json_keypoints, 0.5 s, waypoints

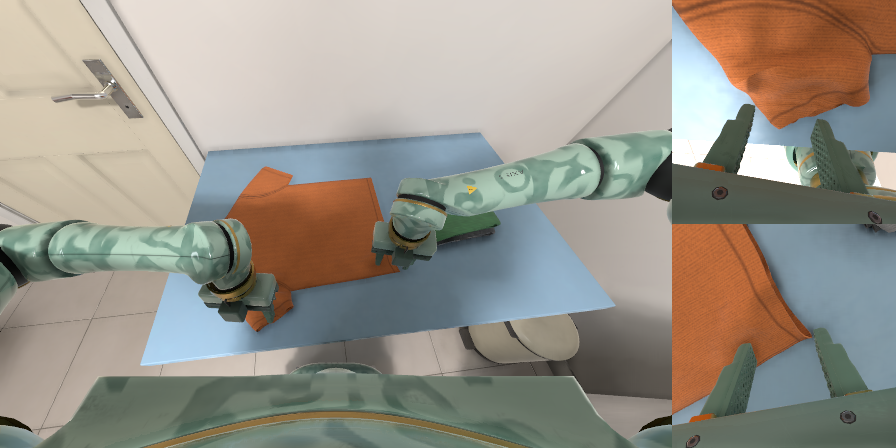R 373 -128 37, 1 -1 -100, -17 -98 0, 50. L 258 160 38, -19 1 -98, -6 -100 1, 50. Base. Head 0 56. Camera 159 0 507, 56 0 -83, 0 -100 0
{"right": {"points": [371.4, -127.2, 157.3, 378.7, -93.1, 37.1, 366.6, -162.5, 37.4]}, "left": {"points": [280.6, 159.5, 155.5, 256.0, 125.6, 37.8, 260.5, 195.1, 37.4]}, "base": [0.0, 0.0, 0.000], "head": [0.000, 0.977]}

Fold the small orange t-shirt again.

{"right": {"points": [372.1, -126.7, 161.6, 389.8, -97.5, 41.8, 356.3, -155.9, 41.5]}, "left": {"points": [283.3, 150.6, 158.2, 249.6, 126.8, 40.8, 269.1, 190.2, 41.0]}, "base": [0.0, 0.1, 0.000], "head": [0.002, 0.978]}
